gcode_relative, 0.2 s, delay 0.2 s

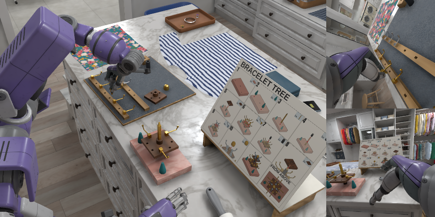R 474 -220 1042, 20 74 -64, 91 11 41, 96, tips 15 -12 123, 21 106 124, 4 106 125, -13 107 122. L 352 428 980, -41 -11 -91, 27 -96 0, 0, tips 15 -36 124, 16 -58 125, 6 -44 67, -10 -40 59. Base. Camera 388 -826 1904, 11 76 -64, 99 -15 0

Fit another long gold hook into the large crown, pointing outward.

T2 G91 G1 X17.9 Y-27.9 Z17.2 A0.1 B-0.4 C-15.5 S0.0
T2 M100 (middle) 0.0 -0.1 -1.4
